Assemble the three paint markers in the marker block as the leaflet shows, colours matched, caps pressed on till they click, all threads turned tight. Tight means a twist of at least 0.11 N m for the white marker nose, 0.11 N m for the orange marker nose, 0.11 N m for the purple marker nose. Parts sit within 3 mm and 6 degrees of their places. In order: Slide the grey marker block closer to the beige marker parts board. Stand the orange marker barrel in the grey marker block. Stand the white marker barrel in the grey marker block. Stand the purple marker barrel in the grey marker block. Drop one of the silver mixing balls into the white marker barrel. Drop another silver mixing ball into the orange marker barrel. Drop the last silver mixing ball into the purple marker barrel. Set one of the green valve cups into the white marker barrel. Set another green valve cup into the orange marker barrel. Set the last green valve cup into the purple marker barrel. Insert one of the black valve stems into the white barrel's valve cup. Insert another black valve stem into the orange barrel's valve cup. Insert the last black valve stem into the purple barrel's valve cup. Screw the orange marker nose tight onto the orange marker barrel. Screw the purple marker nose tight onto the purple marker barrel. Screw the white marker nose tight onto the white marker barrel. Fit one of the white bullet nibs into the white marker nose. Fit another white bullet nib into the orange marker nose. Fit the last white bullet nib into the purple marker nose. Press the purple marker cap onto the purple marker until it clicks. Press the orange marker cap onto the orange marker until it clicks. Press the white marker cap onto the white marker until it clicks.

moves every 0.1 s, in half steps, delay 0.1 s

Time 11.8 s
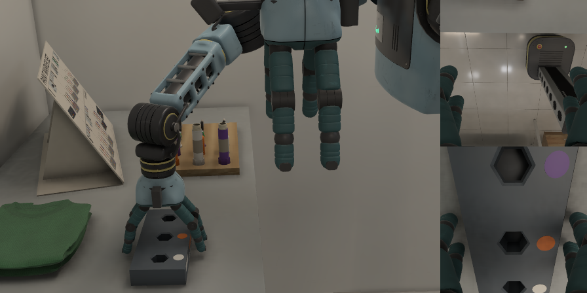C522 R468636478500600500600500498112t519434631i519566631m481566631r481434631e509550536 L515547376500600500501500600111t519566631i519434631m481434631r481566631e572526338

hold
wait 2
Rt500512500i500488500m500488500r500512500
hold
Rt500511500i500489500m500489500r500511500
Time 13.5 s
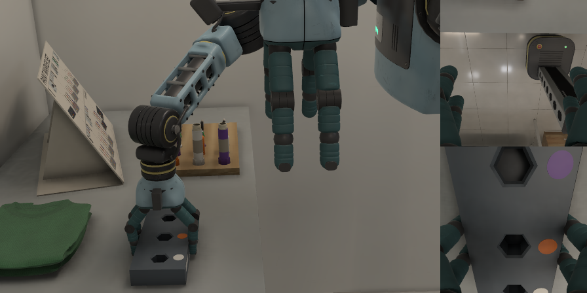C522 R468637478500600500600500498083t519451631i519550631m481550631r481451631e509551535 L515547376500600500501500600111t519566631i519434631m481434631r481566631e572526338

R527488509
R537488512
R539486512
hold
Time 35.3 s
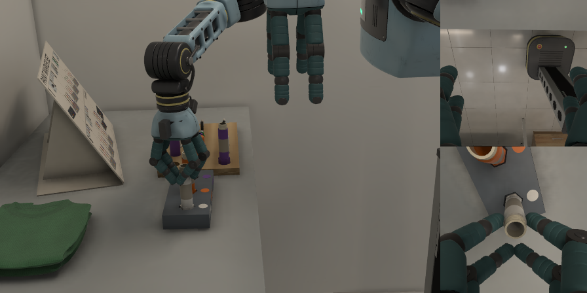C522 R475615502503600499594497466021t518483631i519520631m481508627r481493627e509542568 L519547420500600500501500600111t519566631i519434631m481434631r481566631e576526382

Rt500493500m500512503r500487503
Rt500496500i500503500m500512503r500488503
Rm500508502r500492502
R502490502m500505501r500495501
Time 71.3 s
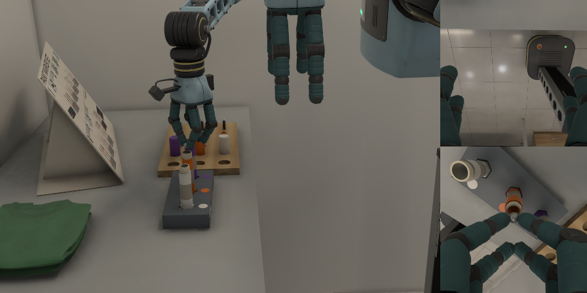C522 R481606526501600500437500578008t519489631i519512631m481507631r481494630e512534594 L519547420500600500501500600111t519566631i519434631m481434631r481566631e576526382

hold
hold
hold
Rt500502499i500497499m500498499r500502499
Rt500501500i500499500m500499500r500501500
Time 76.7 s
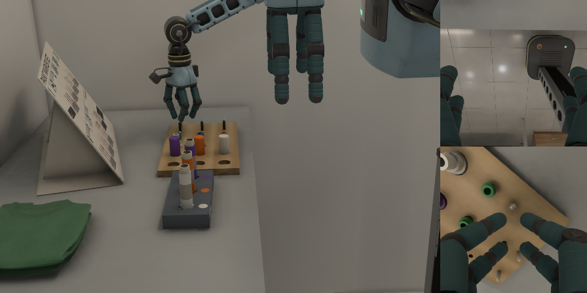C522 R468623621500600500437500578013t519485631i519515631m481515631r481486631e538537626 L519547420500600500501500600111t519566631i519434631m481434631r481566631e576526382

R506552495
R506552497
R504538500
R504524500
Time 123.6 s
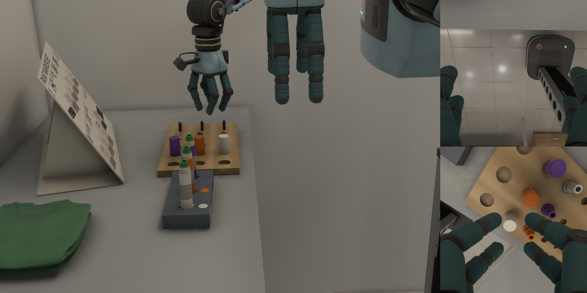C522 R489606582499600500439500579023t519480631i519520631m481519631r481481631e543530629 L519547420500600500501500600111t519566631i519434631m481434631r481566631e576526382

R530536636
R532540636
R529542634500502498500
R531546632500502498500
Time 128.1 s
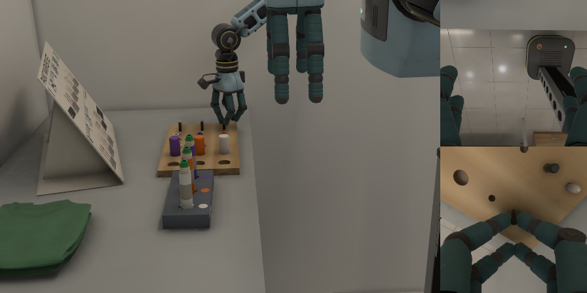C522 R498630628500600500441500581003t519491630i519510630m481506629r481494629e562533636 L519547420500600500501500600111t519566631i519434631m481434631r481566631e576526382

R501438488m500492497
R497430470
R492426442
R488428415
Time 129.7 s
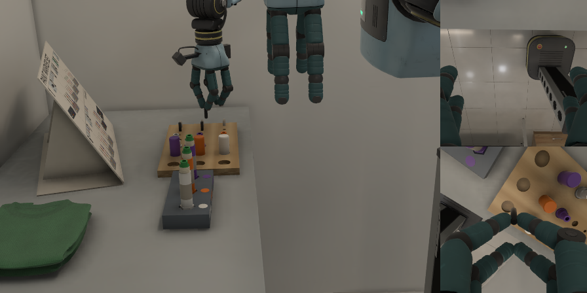C522 R489599565500600501441500581004t519491631i519511631m481507630r481493630e537529625 L519547420500600500501500600111t519566631i519434631m481434631r481566631e576526382

R482478359i500498499e411494410
R482480359t500502499i500497498
R482482359t500505498i500492496m500495498r500505498
R482486359t500508497i500488495m500491496r500509496
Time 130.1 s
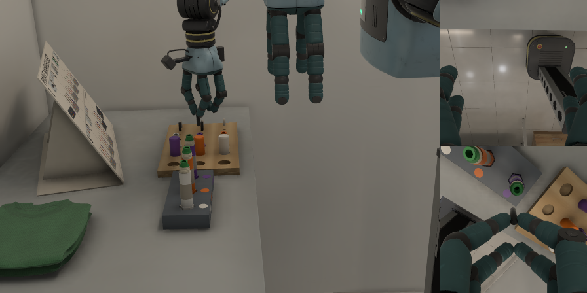C522 R486595543501600501441500581005t519490631i519511631m481508630r481492630e522528611 L519547420500600500501500600111t519566631i519434631m481434631r481566631e576526382

R482490359i500488495m500491496r500509496
R485496365
R486502379
R488510403i500489496m500493497r500507497
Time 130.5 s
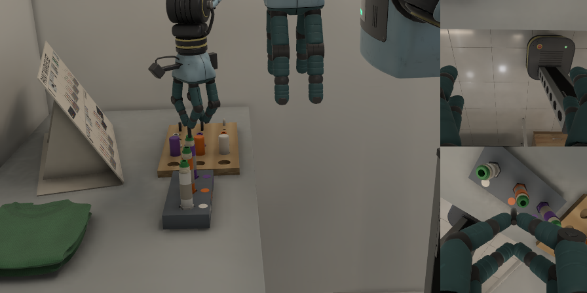C522 R482594520501600501441500581003t519491630i519510630m481506629r481494629e511528593 L519547420500600500501500600111t519566631i519434631m481434631r481566631e576526382

R491516431t500506498i500490496
R496516460
R498512482i500491496m500494498r500506498
Rt500505498m500495498r500505498
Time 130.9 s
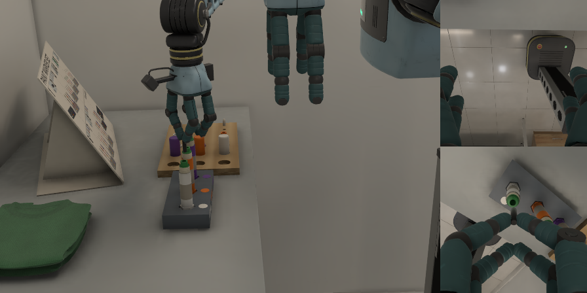C522 R481596509501600501441500581003t519491631i519510631m481506629r481494629e508530580 L519547420500600500501500600111t519566631i519434631m481434631r481566631e576526382

Rt500504498i500493497m500496498r500504498
Ri500494498m500498499r500502499
Rt500503499i500495498
Ri500494498
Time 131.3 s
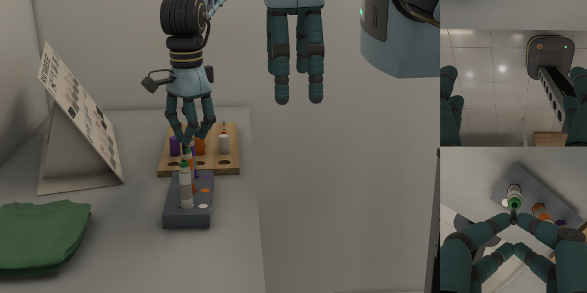C522 R481597508500600500441500581003t519491630i519510631m481507629r481493629e508531579 L519547420500600500501500600111t519566631i519434631m481434631r481566631e576526382

Rt500504498i500493497m500496498r500504498
R502498504t500505498
R503500506m500497499
Rt500505498i500492497m500495498r500505498
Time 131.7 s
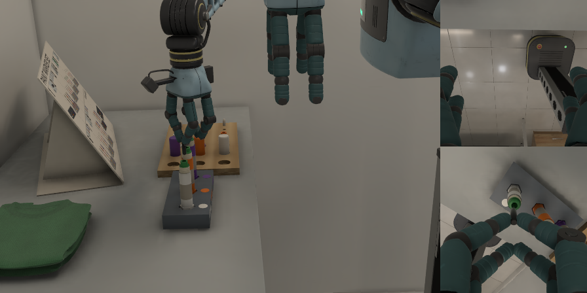C522 R481597508500600500441500581003t519491630i519510631m481506629r481494629e508531579 L519547420500600500501500600111t519566631i519434631m481434631r481566631e576526382

Rt500506498i500491496r500506498
Rm500494498
Rr500505498
Rt500505498i500492497m500495498r500504498
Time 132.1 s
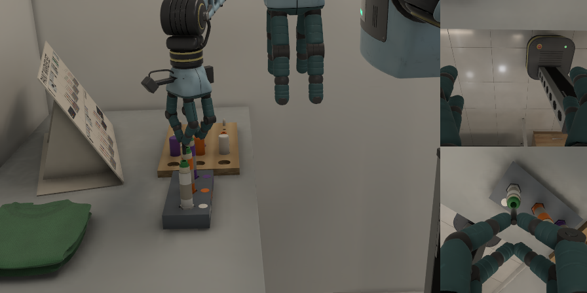C522 R481597509500600500441500581003t519491631i519510631m481506630r481494629e508531580 L519547420500600500501500600111t519566631i519434631m481434631r481566631e576526382

Rt500504499i500494498m500498499r500502499
R500504500t500503499i500495498m500499499r500501499
R498510498i500496499r500501500
R498514498t500502499i500497499m500501500r500499500
R500514500
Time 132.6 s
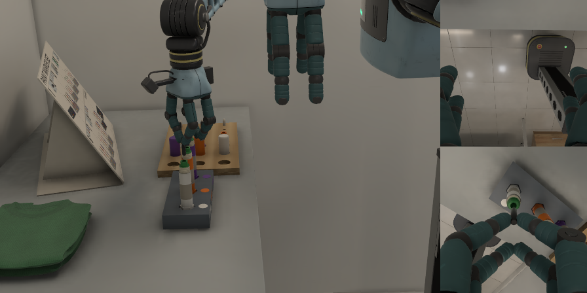C522 R481598509500600500441500581004t519491631i519510631m481507630r481493630e508531579 L519547420500600500501500600111t519566631i519434631m481434631r481566631e576526382

R502520502t500501499i500497499
R502524502t500502499i500496498m500499500r500501500
R502530502t500504499i500494498m500497499r500504499
R502530502t500506498i500490496m500493497r500507497
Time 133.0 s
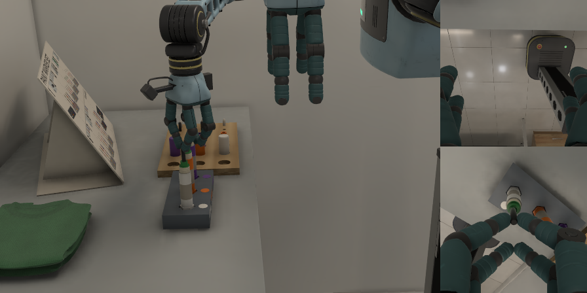C522 R480601508500600500441500581005t519490631i519511631m481508630r481492630e508532579 L519547420500600500501500600111t519566631i519434631m481434631r481566631e576526382

R502526502t500507498m500493497r500507497
R502518502t500505498i500492497m500495498r500505498
Rt500504498i500494497m500497499r500503499
Rt500503499i500495498m500499500r500501500
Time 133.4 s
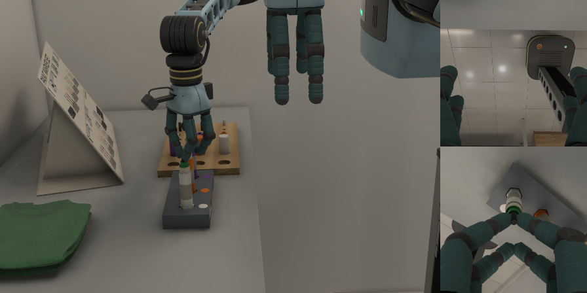C522 R480605508500600500441500581003t519491631i519510631m481506629r481494629e508535578 L519547420500600500501500600111t519566631i519434631m481434631r481566631e576526382

Rt500502499i500496498r500501500
Ri500497499m500500501r500499500
hold
Rt500501500i500497499m500501500
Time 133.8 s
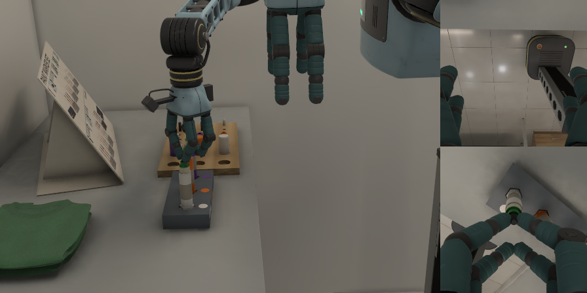C522 R480606508500600500441500581004t519490631i519511631m481507630r481493630e508535578 L519547420500600500501500600111t519566631i519434631m481434631r481566631e576526382

Ri500499500
Rt500501500i500499500m500500499
Rt500498500i500502500m500502500r500498500
Rt500496499i500504499m500504500r500496500
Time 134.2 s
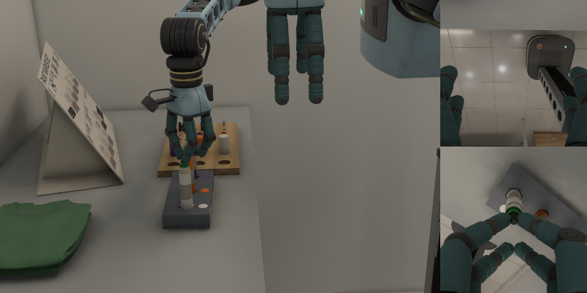C522 R480606508500600500441500581005t519490631i519511631m481508630r481492630e508535578 L519547420500600500501500600111t519566631i519434631m481434631r481566631e576526382

Rt500494500i500506500m500506501r500493501
Ri500504500m500506501r500494501
Ri500502500
Rm500503500r500497500
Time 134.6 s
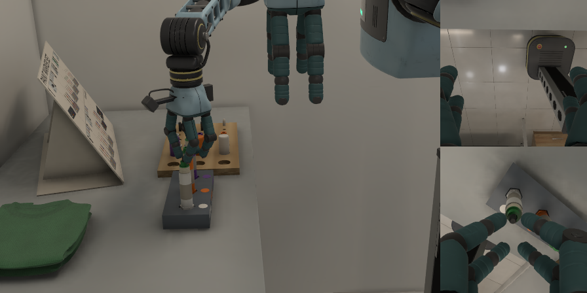C522 R480606508500600500441500581015t519485631i519516631m481513631r481487630e508535578 L519547420500600500501500600111t519566631i519434631m481434631r481566631e576526382

R502490502m500502500r500498500
R502476502
R503464510
R503462526
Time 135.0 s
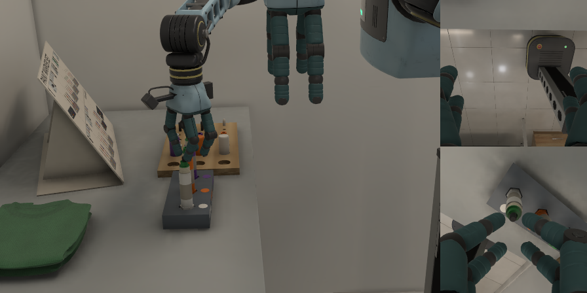C522 R480604508500600500441500581016t519484631i519516631m481516631r481484631e508534578 L519547420500600500501500600111t519566631i519434631m481434631r481566631e576526382

R503468550
R504478578
R504490604
R504500624e532488597
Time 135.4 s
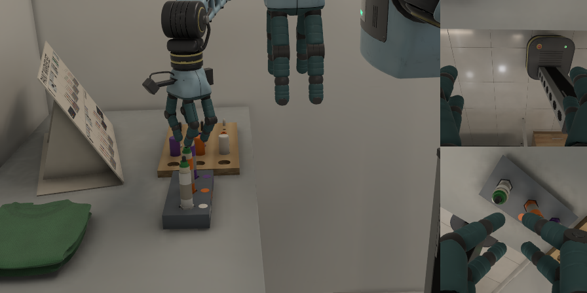C522 R480599516500600500441500581016t519484631i519516631m481516631r481484631e509531585 L519547420500600500501500600111t519566631i519434631m481434631r481566631e576526382

R505508636
R506512640
R508516642
R506518642
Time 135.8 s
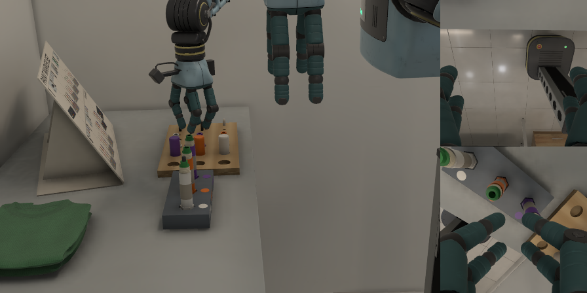C522 R481600537500600500441500581017t519484631i519516631m481516631r481484631e515530601 L519547420500600500501500600111t519566631i519434631m481434631r481566631e576526382

R506522642
R506524642
R506524642
R506526642
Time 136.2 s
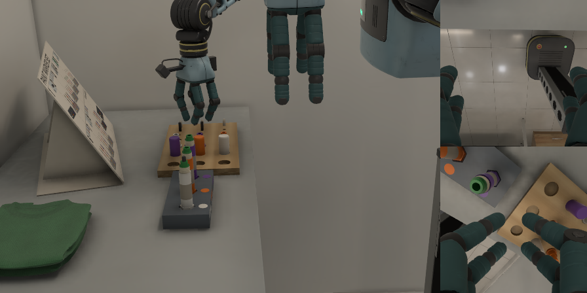C522 R481604559500600499441500581017t519484631i519516631m481516631r481484631e526530616 L519547420500600500501500600111t519566631i519434631m481434631r481566631e576526382

R506526640
R506528638
R506530638
R506532638e560500534
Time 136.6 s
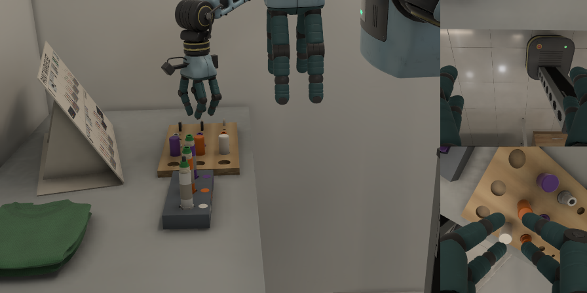C522 R482608581500600500441500581017t519484631i519516631m481516631r481484631e538531626 L519547420500600500501500600111t519566631i519434631m481434631r481566631e576526382

R508534638e551498527
R506534638
R505536636
R505538634
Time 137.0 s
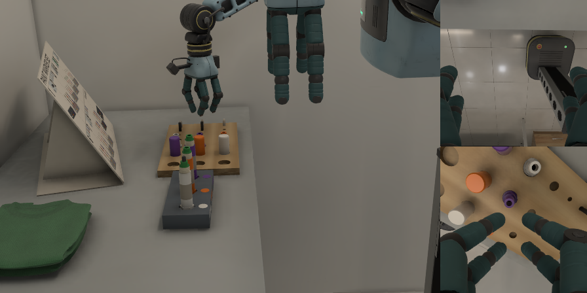C522 R482613603500600499441501581017t519484631i519516631m481516631r481484631e547531631 L519547420500600500501500600111t519566631i519434631m481434631r481566631e576526382

R506542626
R505542614
R505540590
R504536562
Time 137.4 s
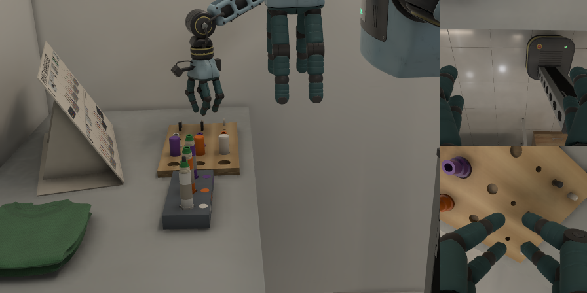C522 R483620622501600499441501581017t519484631i519516631m481516631r481484631e551532633 L519547420500600500501500600111t519566631i519434631m481434631r481566631e576526382

R504526536
hold
R503506506
hold
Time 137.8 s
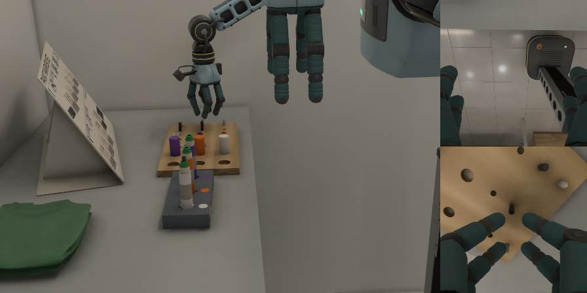C522 R483624629500600500441500581017t519484631i519516631m481516631r481484631e551534633 L519547420500600500501500600111t519566631i519434631m481434631r481566631e576526382

hold
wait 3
R502498496
hold
hold
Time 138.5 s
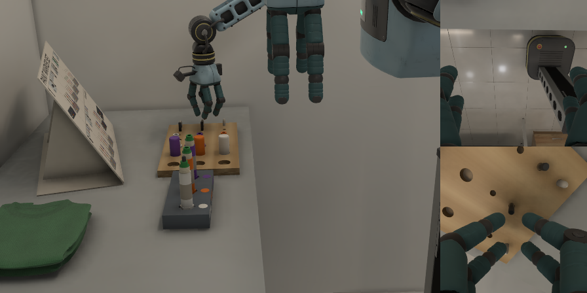C522 R483625628500600500441500581017t519484631i519516631m481516631r481484631e551534633 L519547420500600500501500600111t519566631i519434631m481434631r481566631e576526382

hold
hold
R502514498
R502528498
R504536498
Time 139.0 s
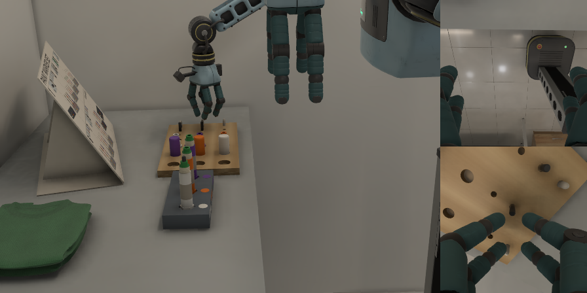C522 R483625628500600500441500581017t519484631i519516631m481516631r481484631e551534633 L519547420500600500501500600111t519566631i519434631m481434631r481566631e576526382

R504530500
R502518500
R502510500
hold
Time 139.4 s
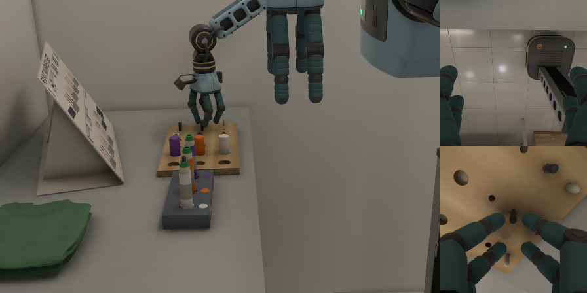C522 R483630628500600500441500581017t519484631i519516631m481516631r481484631e549536632 L519547420500600500501500600111t519566631i519434631m481434631r481566631e576526382

R502500500
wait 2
Rt500505500i500495500m500495500r500504500
hold
Rt500505500m500495500r500504500
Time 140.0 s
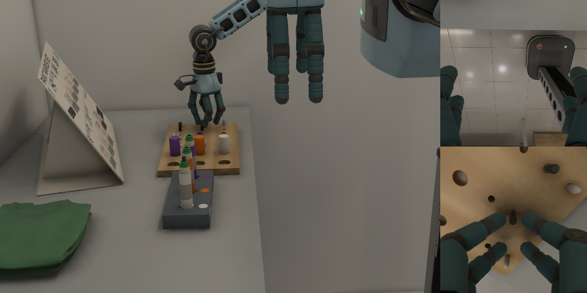C522 R483630628500600500441500581012t519486631i519514631m481514631r481486631e549536632 L519547420500600500501500600111t519566631i519434631m481434631r481566631e576526382

Rt500501500i500499500m500499500r500501500
Rt500504498i500494498m500494498r500505498
Rt500501500i500498500m500499500r500502500
Rt500503499i500496499m500496499r500503499
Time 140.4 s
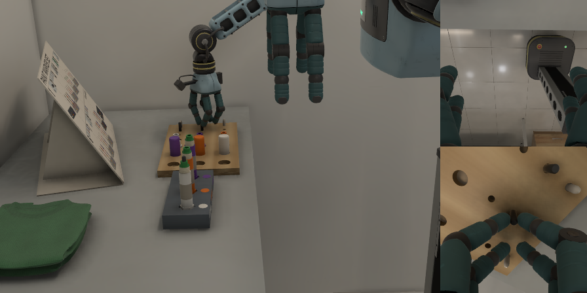C522 R483630628500600500441500581005t519490631i519511631m481510630r481489630e549536632 L519547420500600500501500600111t519566631i519434631m481434631r481566631e576526382

Rt500506498i500492497m500493497r500507498
Rt500509496i500488494m500489495r500510495
hold
R502490500t500507497i500489495r500507497
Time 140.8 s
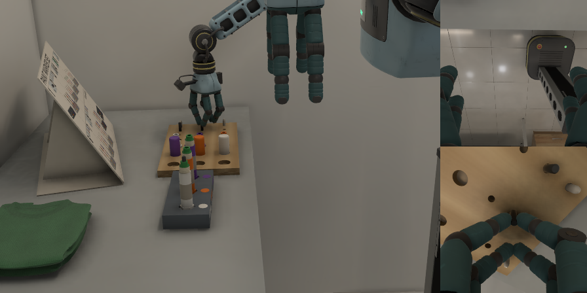C522 R483630628500600500441500581003t519491630i519510630m481506629r481493629e549536632 L519547420500600500501500600111t519566631i519434631m481434631r481566631e576526382

R502474500
R502458496t500507497i500488495r500507497
R503448490
R501446472
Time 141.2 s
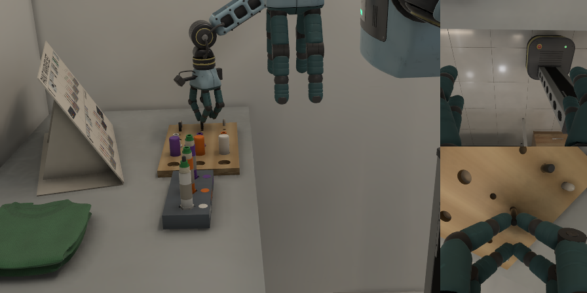C522 R483627628500600500441500581003t519491630i519510630m481505629r481493629e550535632 L519547420500600500501500600111t519566631i519434631m481434631r481566631e576526382

R501444448
R500446420
R500446400e488486497
R499446384e479482494
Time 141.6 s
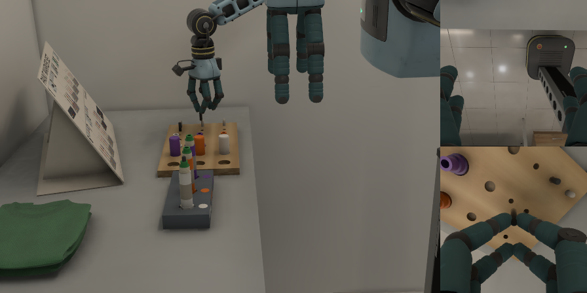C522 R483618619500600500441500581003t519491630i519510630m481505629r481493629e552533633 L519547420500600500501500600111t519566631i519434631m481434631r481566631e576526382

R498448376
R499452371
R499456369
R499458369
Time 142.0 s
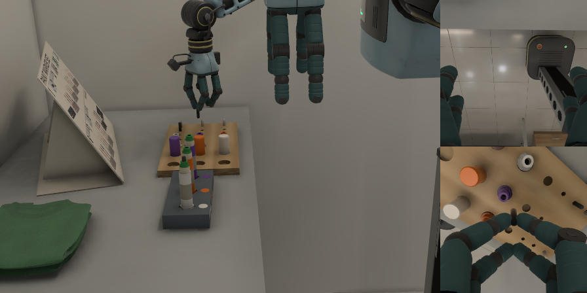C522 R483610600500600501441499581003t519491630i519510630m481505629r481493629e549530632 L519547420500600500501500600111t519566631i519434631m481434631r481566631e575527382

R499460369
R499460367
R501462367
R501464367
